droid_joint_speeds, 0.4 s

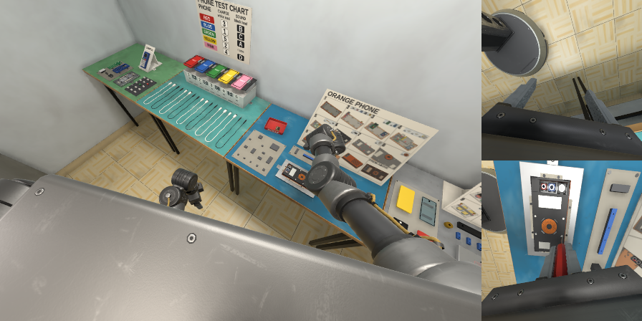R joints 46 -15 26 39 71 -60 15, 594 -242 99, -1 0 -100, 100 -3 -1, 16. L joints -14 -7 17 110 -25 -96 -46, 309 287 64, 0 0 -100, 80 60 0, 94. Torso joints 945. Base. Camera 116 17 841, 50 13 -86, 26 -97 0

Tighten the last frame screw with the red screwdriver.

[-0.17, 0.12, -0.58, 0.13, -0.21, -0.48, -1.59, 1.00, 0.00, 0.00, 0.00, 0.00, 0.00, 0.00, 0.00, 0.14, -0.001, 0.000, 0.000, 0.000]
